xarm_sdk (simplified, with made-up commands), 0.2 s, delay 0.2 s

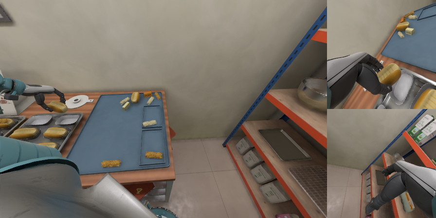R 482 -299 272, 0 0 -100, 100 0 0, 96, tips 15 -12 123, 21 106 124, 4 106 125. L 228 720 124, 0 0 -100, -98 -21 0, 43, tips 15 -13 124, 21 -71 126, 4 -71 125. Base. Head 32 44. Camera 159 43 494, 61 38 -69, 52 -85 0
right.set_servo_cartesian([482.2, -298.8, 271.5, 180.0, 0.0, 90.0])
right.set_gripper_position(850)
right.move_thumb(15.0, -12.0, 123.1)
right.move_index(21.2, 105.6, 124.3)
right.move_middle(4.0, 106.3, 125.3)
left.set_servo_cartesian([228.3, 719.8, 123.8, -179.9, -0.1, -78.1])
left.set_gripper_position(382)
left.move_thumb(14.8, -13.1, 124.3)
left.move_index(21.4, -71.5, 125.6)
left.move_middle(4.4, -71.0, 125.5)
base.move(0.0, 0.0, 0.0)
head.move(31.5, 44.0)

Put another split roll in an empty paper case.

right.set_servo_cartesian([482.3, -299.0, 271.4, 180.0, 0.0, 90.0])
left.set_servo_cartesian([166.8, 797.1, 114.1, -180.0, 0.1, -61.5])
left.set_gripper_position(251)
left.move_thumb(14.7, -18.3, 123.8)
left.move_index(21.4, -68.8, 125.2)
left.move_middle(4.4, -69.0, 124.9)
base.move(-0.2, 0.0, 0.0)
head.move(31.4, 44.0)
